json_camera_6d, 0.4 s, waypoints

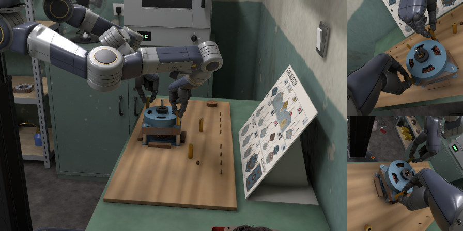R 16 -10 1331, -2 92 39, -61 -32 72, 0, tips 17 36 124, 16 58 125, 6 45 63, -10 43 56, -22 42 51. L -89 -57 1436, -2 92 39, -99 4 -12, 0, tips 16 -36 124, 16 -58 125, 6 -45 63, -10 -43 56, -22 -42 51. Base. Camera 643, 2 -92 -39
{"right": {"position": [0.016, -0.010, 1.331], "rotation": [-0.792, 0.229, -0.565, -0.610, -0.322, 0.724], "gripper": 0.000, "thumb": [0.017, 0.036, 0.124], "index": [0.016, 0.058, 0.125], "middle": [0.006, 0.045, 0.063], "ring": [-0.010, 0.043, 0.056], "little": [-0.022, 0.042, 0.051]}, "left": {"position": [-0.089, -0.057, 1.436], "rotation": [0.129, 0.393, -0.910, -0.992, 0.037, -0.125], "gripper": 0.000, "thumb": [0.016, -0.036, 0.124], "index": [0.016, -0.058, 0.125], "middle": [0.006, -0.045, 0.063], "ring": [-0.010, -0.043, 0.056], "little": [-0.022, -0.042, 0.051]}, "base": [0.000, 0.000, 0.000]}

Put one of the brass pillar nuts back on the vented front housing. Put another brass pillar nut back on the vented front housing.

{"right": {"position": [0.016, -0.009, 1.333], "rotation": [-0.792, 0.230, -0.565, -0.610, -0.322, 0.724], "gripper": 0.000, "thumb": [0.018, 0.051, 0.119], "index": [0.019, 0.044, 0.119], "middle": [0.006, 0.045, 0.063], "ring": [-0.010, 0.042, 0.056], "little": [-0.022, 0.042, 0.051]}, "left": {"position": [-0.090, -0.055, 1.436], "rotation": [0.129, 0.393, -0.911, -0.992, 0.036, -0.125], "gripper": 0.000, "thumb": [0.017, -0.052, 0.118], "index": [0.019, -0.041, 0.119], "middle": [0.006, -0.045, 0.063], "ring": [-0.011, -0.042, 0.056], "little": [-0.021, -0.041, 0.052]}, "base": [0.000, 0.000, 0.000]}
